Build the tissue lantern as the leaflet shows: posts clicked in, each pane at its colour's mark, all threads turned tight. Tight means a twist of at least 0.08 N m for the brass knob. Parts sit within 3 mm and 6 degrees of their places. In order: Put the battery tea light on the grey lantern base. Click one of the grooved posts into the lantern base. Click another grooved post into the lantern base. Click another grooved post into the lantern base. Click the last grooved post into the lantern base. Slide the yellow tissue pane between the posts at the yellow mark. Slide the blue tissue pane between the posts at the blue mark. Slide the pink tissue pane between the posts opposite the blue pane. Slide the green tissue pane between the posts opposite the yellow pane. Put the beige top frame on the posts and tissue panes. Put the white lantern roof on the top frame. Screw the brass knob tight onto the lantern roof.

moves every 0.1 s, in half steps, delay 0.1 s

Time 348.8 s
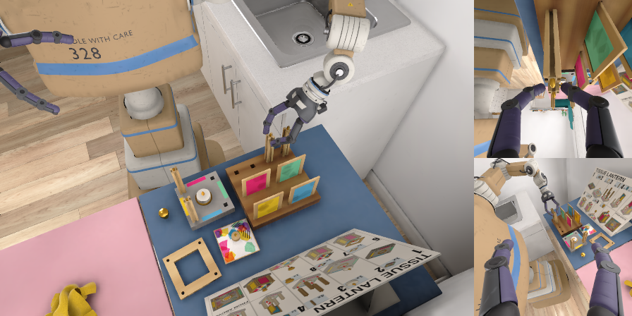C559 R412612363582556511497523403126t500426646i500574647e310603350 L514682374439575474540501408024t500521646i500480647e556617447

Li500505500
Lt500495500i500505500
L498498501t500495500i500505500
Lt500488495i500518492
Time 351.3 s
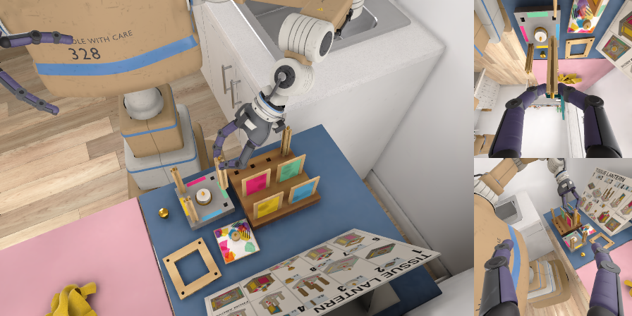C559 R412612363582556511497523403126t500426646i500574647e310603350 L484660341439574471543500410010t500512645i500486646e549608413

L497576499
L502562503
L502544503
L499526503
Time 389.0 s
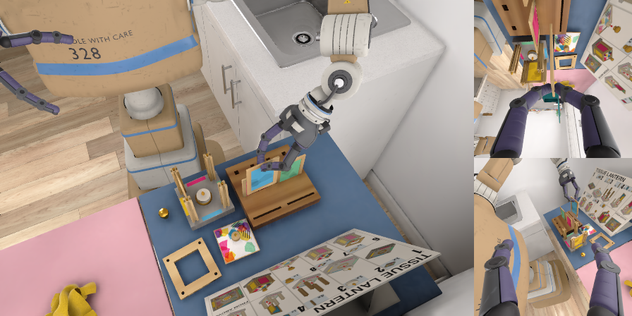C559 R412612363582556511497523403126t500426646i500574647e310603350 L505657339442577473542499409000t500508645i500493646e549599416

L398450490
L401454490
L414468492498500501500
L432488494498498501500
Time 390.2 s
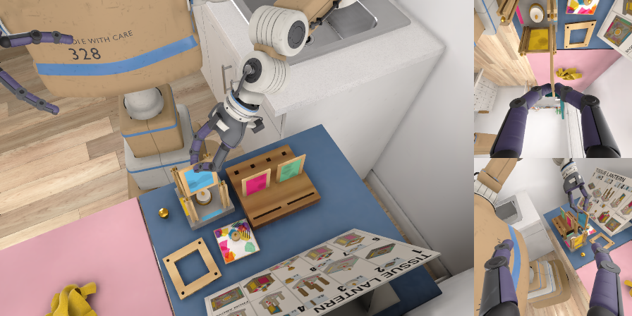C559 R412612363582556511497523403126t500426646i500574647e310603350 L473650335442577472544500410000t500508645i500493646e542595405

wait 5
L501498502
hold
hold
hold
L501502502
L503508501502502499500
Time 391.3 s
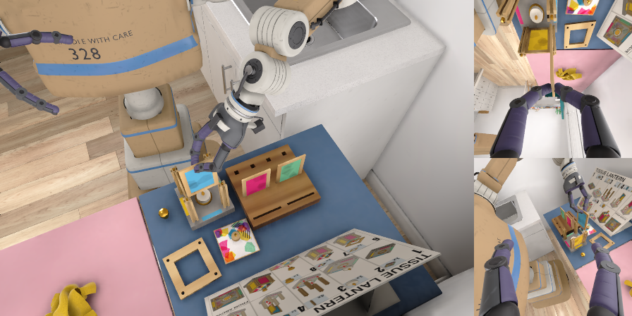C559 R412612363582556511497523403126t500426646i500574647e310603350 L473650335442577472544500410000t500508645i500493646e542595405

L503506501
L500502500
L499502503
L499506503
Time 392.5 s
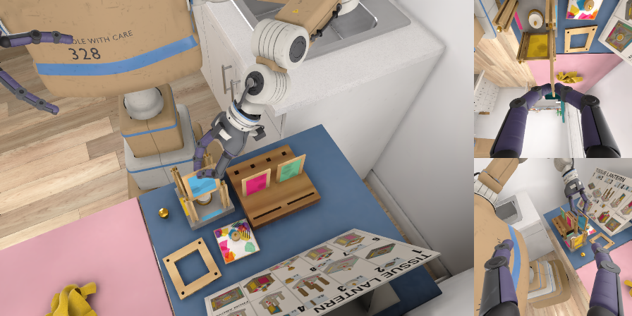C559 R412612363582556511497523403126t500426646i500574647e310603350 L474657335442577473543500410000t500508645i500493646e542598403

L499584503
L499586503
L499576503
L499556503
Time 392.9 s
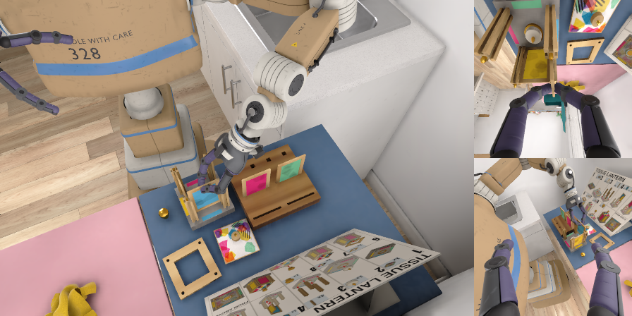C559 R412612363582556511497523403126t500426646i500574647e310603350 L474675335442577473543501410000t500508645i500493646e542606401

L499536503
L499516503
hold
hold
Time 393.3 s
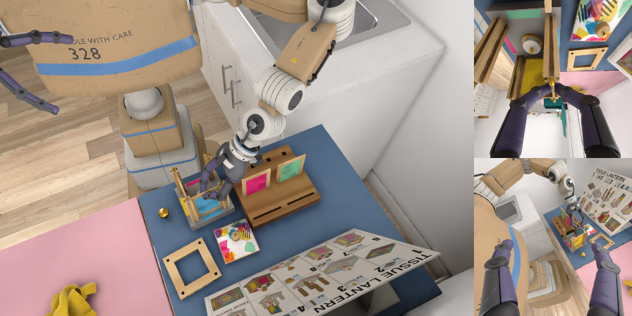C559 R412612363582556511497523403126t500426646i500574647e310603350 L474682335442577473543500410000t500508645i500493646e542611400

hold
Lt500494497i500508496
Lt500501500i500501500
Lt500502500i500498500
Lt500504500i500496500
Lt500506500i500493500
Lt500507500i500493500
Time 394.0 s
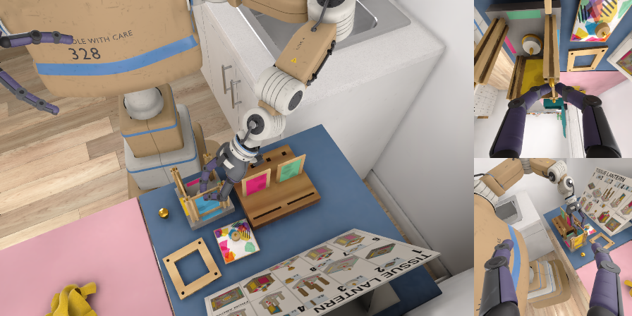C559 R412612363582556511497523403126t500426646i500574647e310603350 L474683335442577473543500410005t500512645i500490646e542611400

Lt500504501i500495501
hold
hold
hold
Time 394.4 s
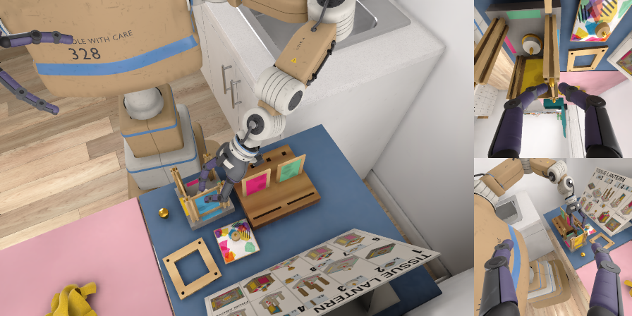C559 R412612363582556511497523403126t500426646i500574647e310603350 L474683335442577473543500410016t500517646i500484647e542611400

L499486503
L499468503
L506454506
L519446511
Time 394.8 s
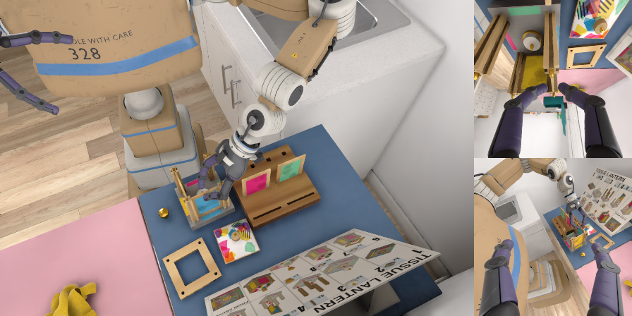C559 R412612363582556511497523403126t500426646i500574647e310603350 L474678335442577472543500410016t500517646i500484647e542609401

L537458521500502500500
L559482533
L575506539498502501500e528498554
L584516541498504501500e530504557
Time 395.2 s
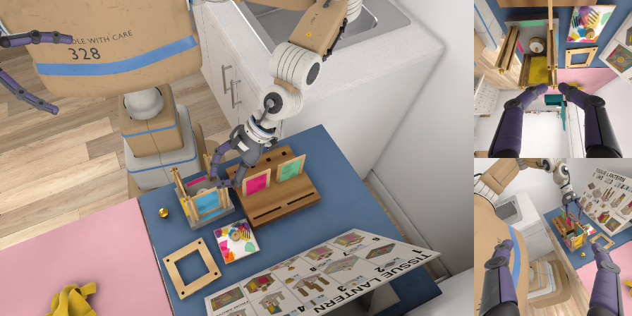C559 R412612363582556511497523403126t500426646i500574647e310603350 L484672340442577473543500410016t500517646i500484647e546606408

L581518540
L573520539
L556520531500502500500
L531522518
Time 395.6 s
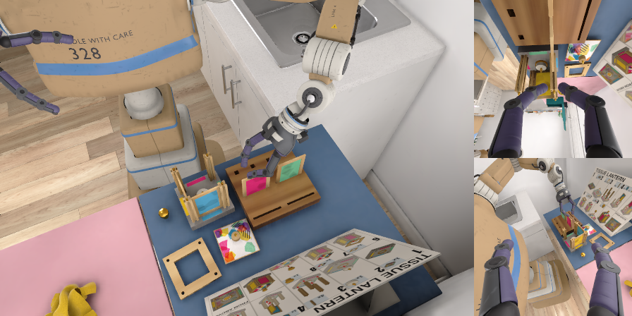C559 R412612363582556511497523403126t500426646i500574647e310603350 L501677348441576473541499409016t500517646i500484647e552608420

L512518507
L502510503
L499504503
hold
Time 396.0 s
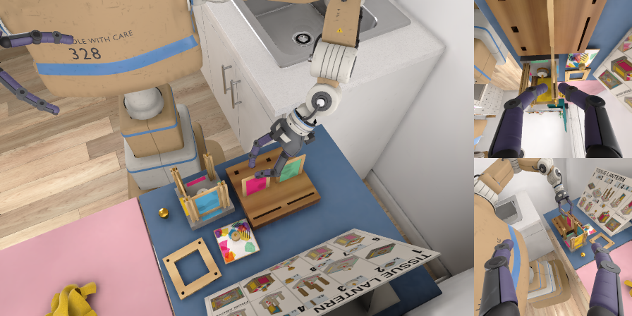C559 R412612363582556511497523403126t500426646i500574647e310603350 L504681349441576473540499409016t500517646i500484647e553610423

L499498503
hold
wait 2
L502514499502502499500
L503530498503502498500
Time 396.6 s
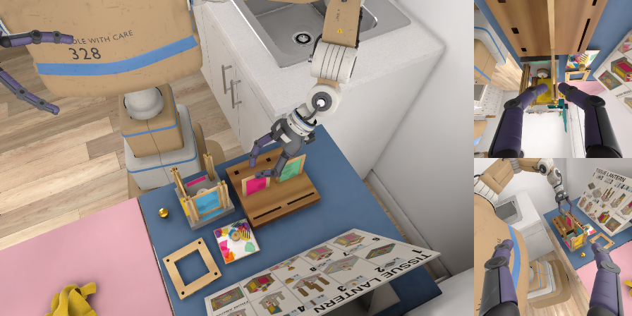C559 R412612363582556511497523403126t500426646i500574647e310603350 L504681349441576473541499409016t500517646i500484647e553610423

L502530499
L501520502
L499510503
hold
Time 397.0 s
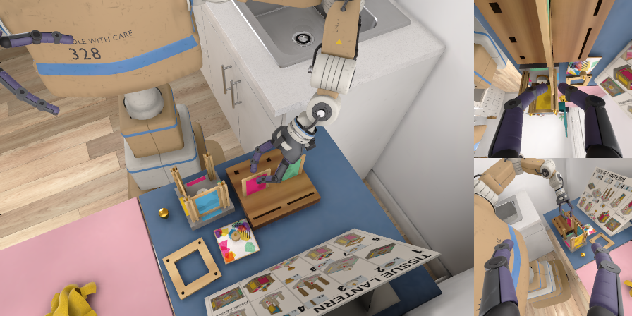C559 R412612363582556511497523403126t500426646i500574647e310603350 L505687349441577475540501408016t500517646i500484647e552612420

hold
Lt500494500i500505500
hold
Lt500494500i500505500
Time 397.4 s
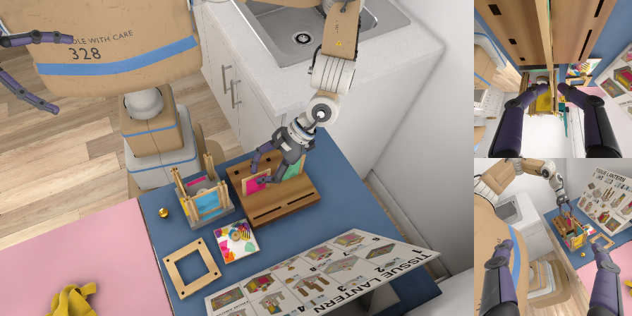C559 R412612363582556511497523403126t500426646i500574647e310603350 L505688349441577475540501408012t500514646i500486647e552612420

Lt500494500i500506500
Lt500494500i500506500
Lt500495500i500506500
Lt500497498i500505497
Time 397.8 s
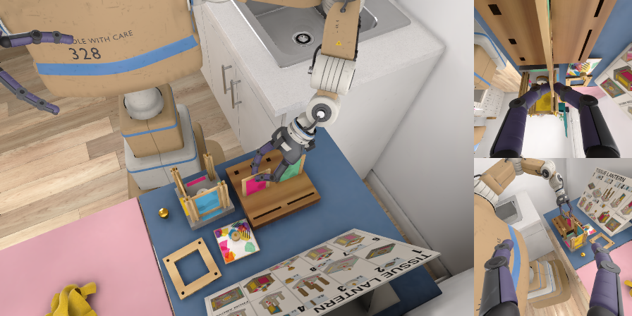C559 R412612363582556511497523403126t500426646i500574647e310603350 L505688349441577475540500408001t500508647i500490648e552612420

Lt500493495i500513493
Lt500488493i500519489
Lt500487493i500519490
Li500518491
hold
Lt500488494
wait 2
L498478501
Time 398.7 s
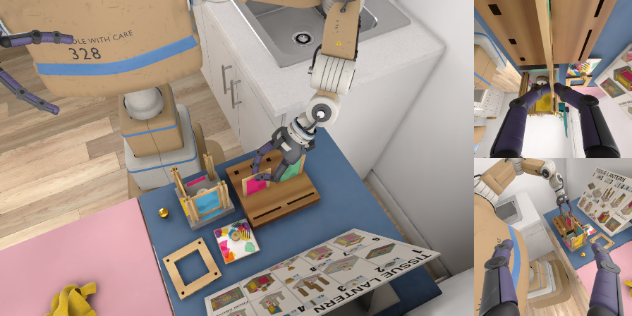C559 R412612363582556511497523403126t500426646i500574647e310603350 L505688349441577475540501408000t500507645i500492646e552612420

L497458502
L492442503
L483432506
L459428507500498500500
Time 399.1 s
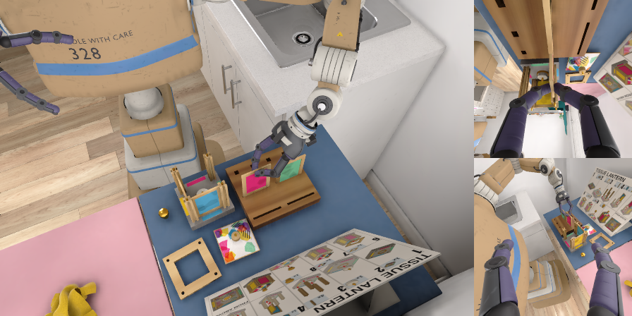C559 R412612363582556511497523403126t500426646i500574647e310603350 L505681349441577475540500408000t500507645i500492646e553610421

L436430511e497472499
L422430515500498500500e494470494
L417430516e492470488
L419434514499498503500e488474482
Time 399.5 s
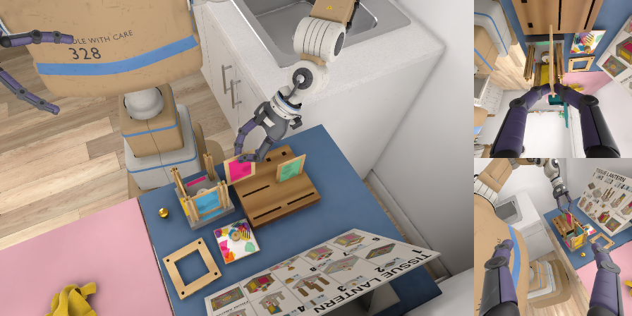C559 R412612363582556511497523403126t500426646i500574647e310603350 L493666351442577474542500409000t500507645i500492646e552604423

L419432514e486470478
L422434515498498501500e481466474
L422434515e475462469
L434454512e479470471
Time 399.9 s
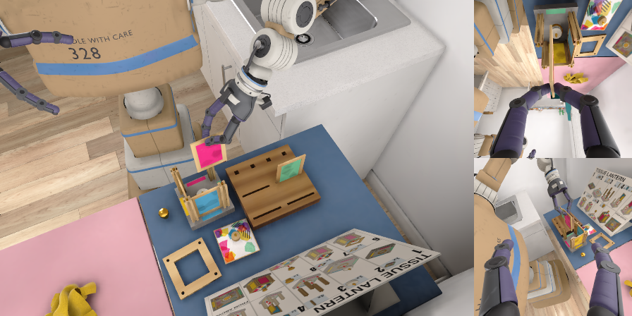C559 R412612363582556511497523403126t500426646i500574647e310603350 L476652354442577472543499410000t500507645i500492646e549597419

L449478509e483482473
L468504506501498502500e491500479
L485520503e497506488
L495520503e501510494
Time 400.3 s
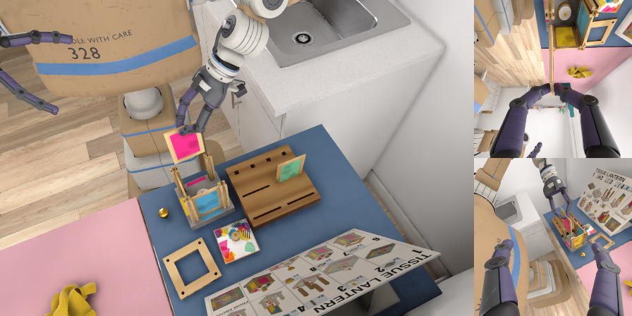C559 R412612363582556511497523403126t500426646i500574647e310603350 L464647355443577471544499410000t500507645i500492646e546593413

L498510504
L499504503
hold
hold
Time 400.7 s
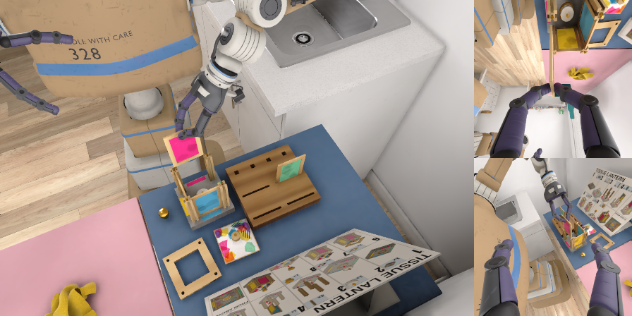C559 R412612363582556511497523403126t500426646i500574647e310603350 L463650356442577471544500410000t500507645i500492646e546594413

hold
L502506499500504500500
L505512497503504501500
L503508498503502501500
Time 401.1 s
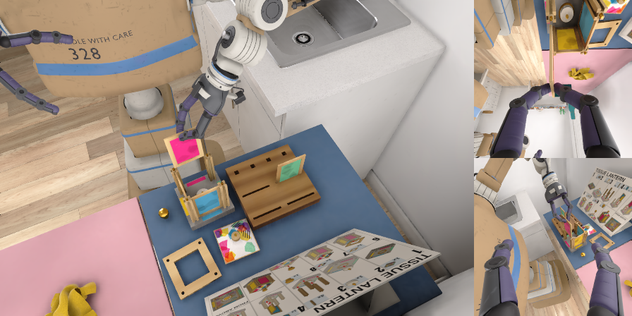C559 R412612363582556511497523403126t500426646i500574647e310603350 L464651355442577473543500410000t500507645i500492646e546595412

hold
L499500503
L499504503
L499508503
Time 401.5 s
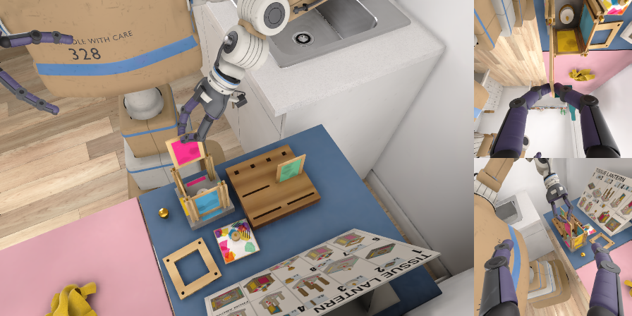C559 R412612363582556511497523403126t500426646i500574647e310603350 L464653355442577474542501409000t500507645i500492646e546595412

L499508503
L499504503
hold
hold
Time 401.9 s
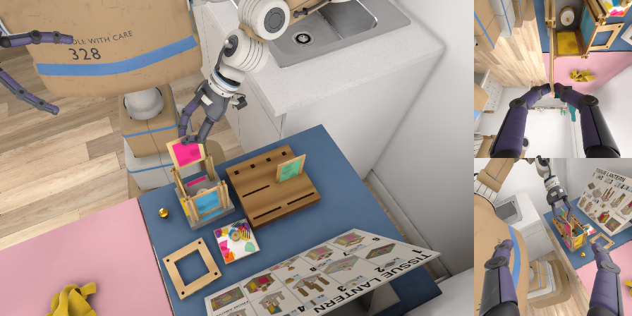C559 R412612363582556511497523403126t500426646i500574647e310603350 L464654355441577474542501409000t500507645i500492646e546596411

L499520503
L498548501
L498572501
L499584503
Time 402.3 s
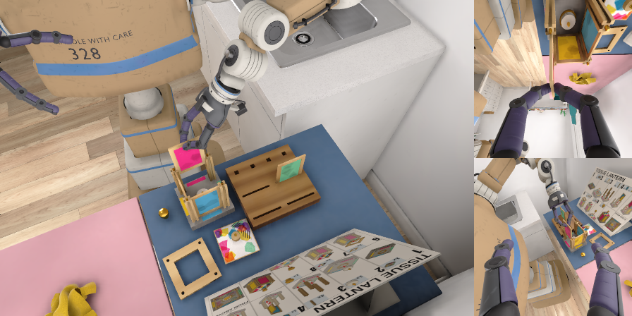C559 R412612363582556511497523403126t500426646i500574647e310603350 L464662355442577474542501409000t500507645i500492646e546599410

L501584502e500538486
L499576503e497536485
L499556503499500498500
L499536503
